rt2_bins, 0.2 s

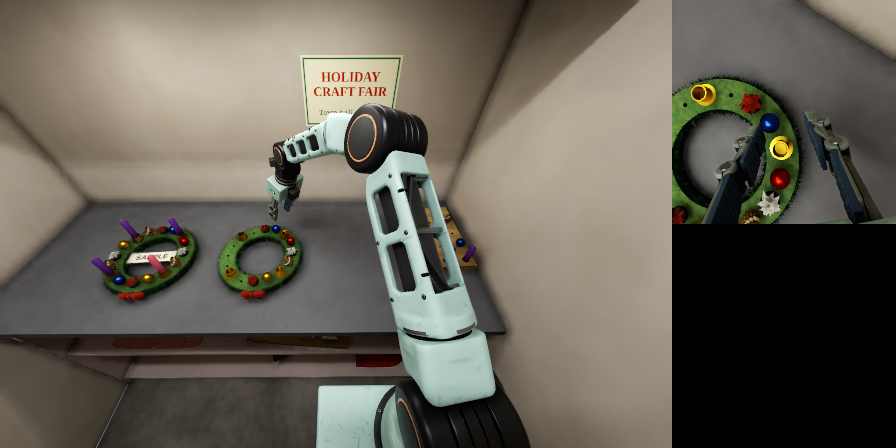R 644 326 132, 22 27 -94, 76 -64 0, 49. Base. Camera 0 134 726, 70 0 -72, -1 -100 0

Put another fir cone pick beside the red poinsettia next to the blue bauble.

0 130 90 128 128 129 105 165 128 128 128
